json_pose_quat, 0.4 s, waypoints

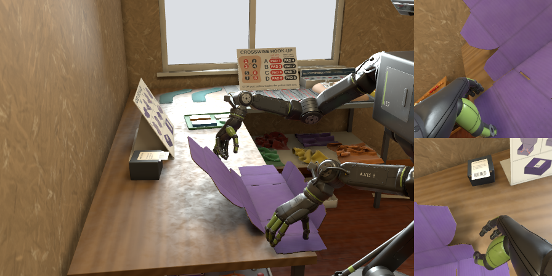R 598 -229 848, -11 73 -68, 79 -35 -51, 51, tips 16 21 124, 21 72 125, 4 102 125, -12 81 122, -28 81 109. L 500 241 785, -1 0 -100, -100 0 1, 82, tips 15 2 124, 21 -96 125, 4 -96 125, -12 -97 122, -27 -96 107. Base. Camera 802 1171 1447, -8 -93 -36, -100 9 -2
{"right": {"position": [0.598, -0.229, 0.848], "rotation": [0.380, -0.812, -0.423, -0.131], "gripper": 0.051, "thumb": [0.016, 0.021, 0.124], "index": [0.021, 0.072, 0.125], "middle": [0.004, 0.102, 0.125], "ring": [-0.012, 0.081, 0.122], "little": [-0.028, 0.081, 0.109]}, "left": {"position": [0.500, 0.241, 0.785], "rotation": [0.001, 0.707, -0.707, -0.003], "gripper": 0.082, "thumb": [0.015, 0.002, 0.124], "index": [0.021, -0.096, 0.125], "middle": [0.004, -0.096, 0.125], "ring": [-0.012, -0.097, 0.122], "little": [-0.027, -0.096, 0.107]}, "base": [0.000, 0.000, 0.000]}

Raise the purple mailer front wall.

{"right": {"position": [0.648, -0.225, 0.868], "rotation": [0.537, -0.788, -0.215, -0.213], "gripper": 0.043, "thumb": [0.015, 0.021, 0.125], "index": [0.021, 0.073, 0.126], "middle": [0.004, 0.083, 0.125], "ring": [-0.012, 0.073, 0.122], "little": [-0.028, 0.075, 0.109]}, "left": {"position": [0.499, 0.241, 0.771], "rotation": [0.000, 0.707, -0.708, -0.002], "index": [0.021, -0.096, 0.126], "little": [-0.028, -0.097, 0.106]}}
